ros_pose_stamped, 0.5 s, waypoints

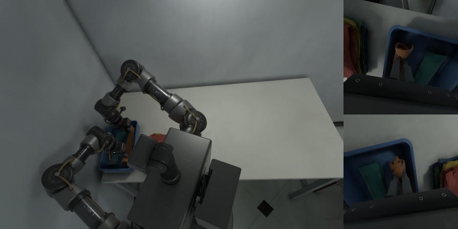R 494 -224 78, -17 -7 -98, -91 -37 18, 9. L 436 -76 77, -16 -7 -98, 91 37 -17, 8. Base. Camera -109 130 1074, 33 -46 -83, -91 -39 -14
right_pose: {position: {x: 0.4941, y: -0.2236, z: 0.0775}, orientation: {x: 0.826, y: -0.557, z: -0.051, w: 0.076}}
right_gripper: {position: 0.0092}
left_pose: {position: {x: 0.4363, y: -0.0756, z: 0.0773}, orientation: {x: -0.558, y: -0.825, z: 0.073, w: 0.047}}
left_gripper: {position: 0.0079}
base: {forward: 0.0000, left: 0.0000, turn_left: 0.000}

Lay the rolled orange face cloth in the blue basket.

right_pose: {position: {x: 0.5051, y: -0.2199, z: 0.0569}, orientation: {x: 0.825, y: -0.556, z: -0.055, w: 0.079}}
right_gripper: {position: 0.0053}
left_pose: {position: {x: 0.4465, y: -0.0720, z: 0.0573}, orientation: {x: -0.557, y: -0.825, z: 0.081, w: 0.052}}
left_gripper: {position: 0.0045}
